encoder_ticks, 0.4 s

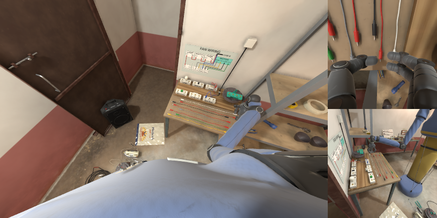R joints 13 9 53 88 -41 -101 12, 567 -737 824, 3 -8 -100, 90 -44 6, 21, tips 0 -23 159, 15 20 160, -15 21 160. Torso joints 933. Base. Camera 125 -14 1734, 53 -4 -84, -8 -100 0
2201,2147,2651,3054,1587,899,2188,21,0,-23,159,15,20,160,-15,21,160,933,0,0,2048

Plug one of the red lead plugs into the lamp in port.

2196,2152,2642,3046,1590,908,2195,21,0,-23,159,15,20,160,-15,21,160,933,0,0,2048
